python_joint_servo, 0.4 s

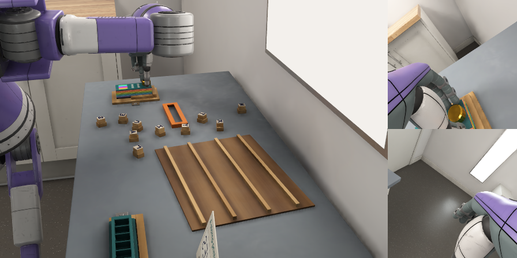R joints 154 26 -78 132 -86 100 -74, 355 -9 281, 0 0 -100, 100 0 0, 96, tips 15 -12 123, 21 106 124, 4 106 125, -13 107 122. L joints 117 77 103 118 -74 -48 -18, -267 466 56, 1 0 -100, 100 4 1, 30, tips 16 -25 125, 24 -69 125, 7 -69 125, -10 -40 65. Torso joints 357. Base. Camera 1095 374 532, -89 16 -43, 19 98 -3
right.servo_j([2.694, 0.455, -1.361, 2.302, -1.501, 1.748, -1.295])
right.gripper.move(0.096)
right.move_thumb(0.015, -0.012, 0.123)
right.move_index(0.021, 0.106, 0.124)
right.move_middle(0.004, 0.106, 0.125)
right.move_ring(-0.013, 0.107, 0.122)
left.servo_j([2.035, 1.347, 1.804, 2.059, -1.293, -0.830, -0.317])
left.gripper.move(0.030)
left.move_thumb(0.016, -0.025, 0.125)
left.move_index(0.024, -0.069, 0.125)
left.move_middle(0.007, -0.069, 0.125)
left.move_ring(-0.010, -0.040, 0.065)
torso.move(0.357)
base.move(0.000, 0.000, 0.000)

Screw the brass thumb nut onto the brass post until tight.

left.servo_j([1.992, 1.386, 1.829, 1.787, -1.977, -0.972, 0.836])
left.move_middle(0.007, -0.070, 0.125)
left.move_ring(-0.010, -0.040, 0.066)
